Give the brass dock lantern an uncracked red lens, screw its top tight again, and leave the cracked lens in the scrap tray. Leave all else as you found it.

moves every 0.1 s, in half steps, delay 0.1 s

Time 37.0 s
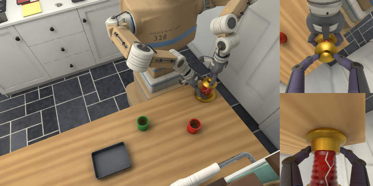C556 R582710390568571481527500596073t500453646i500542647e494629377 L583684389500600500536500593037t500527646i500473647e606602438

L499498503500614500500e483480510
L500496504500612500500
L502496504500614500500
L501498502500614500500
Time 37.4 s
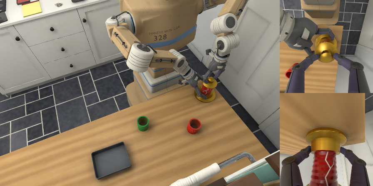C556 R582710390568571481527500596073t500453646i500542647e494629377 L583684389501600500593500535037t500527646i500473647e604597441

L499498503502614499500e490500498
L499498503502614499500e497506495
L499498503501612502500
L499498503501614502500e499504498
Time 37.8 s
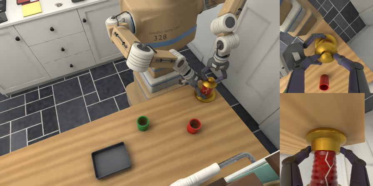C556 R582710390568571481527500596073t500453646i500542647e494629377 L583684389501600500589499454037t500527646i500473647e602596441

L501498502500614500500e500506496
L501498502500612500500e500506496
L501496502500614500500e498504496
L499498503500612500500e498504496
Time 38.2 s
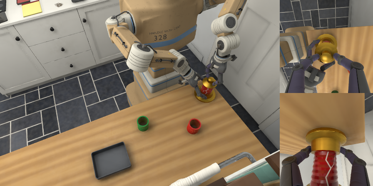C556 R582710390568571481527500596073t500453646i500542647e494629377 L583684389500600500525500403037t500527646i500473647e602596442

L499498503500612500500e496502497
L499498503500614500500e498504496
L499496503500614500500e498504496
L501496502500612500500t500495500i500506500e498504496
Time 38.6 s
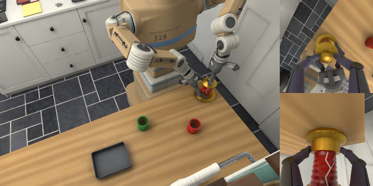C556 R582710390568571481527500596073t500453646i500542647e494629377 L583684389500600500446500416037t500527646i500473647e602596441

L501498502500616500500t500498500i500504499e497502499
L500498504500608500500t500487496i500520493e498504496
L500498504500568500500t500496500i500504500
L501498502500516500500t500497499i500505499
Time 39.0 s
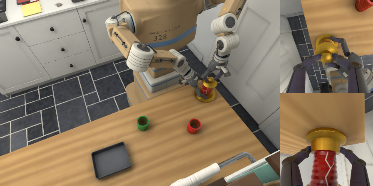C556 R582710390568571481527500596073t500453646i500542647e494629377 L583684389501600500402501479027t500523645i500479645e602596442

L499496503500458500500t500484494i500523491e507518488
L499498503500410500500t500472487i500539478
L501498502500390500500t500469484i500543473
L501496502499386498500t500469484i500544473
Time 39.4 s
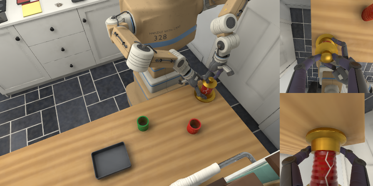C556 R582710390568571481527500596073t500453646i500542647e494629377 L583684389500600500418500443025t500521645i500480645e604598440

L501496502497386499500
L501496502497388499500e505516491
L501496502498384501500
L501496502500386500500e497508495
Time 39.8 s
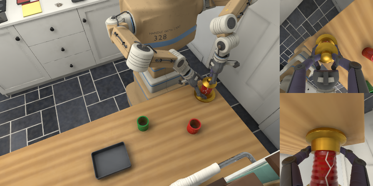C556 R582710390568571481527500596073t500453646i500542647e494629377 L583684389501600500486500401024t500521645i500480645e606602438

L501496502500384500500e495502498
L501496502499386498500e496500500
L501496502497384499500e497500499
L501496502497386499500e497500499
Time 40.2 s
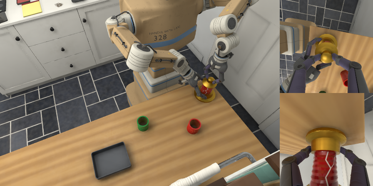C556 R582710390568571481527500596073t500453646i500542647e494629377 L583684389501600500565500424024t500521645i500480645e607603438

L501496502497386499500e496502497
L501496502500384500500e496502497
L501496502500384500500e495502498
L501496502499386498500e493500499
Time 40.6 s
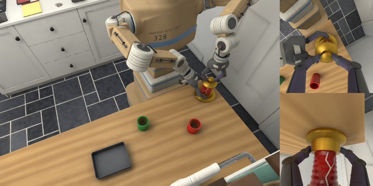C556 R582710390568571481527500596073t500453646i500542647e494629377 L583684389500600501600500508024t500521645i500480645e607603438

L501494502497388499500e495500498
L501494502497386499500e496502497
L503494501497384499500e495500498
L503492501500384500500e493498499
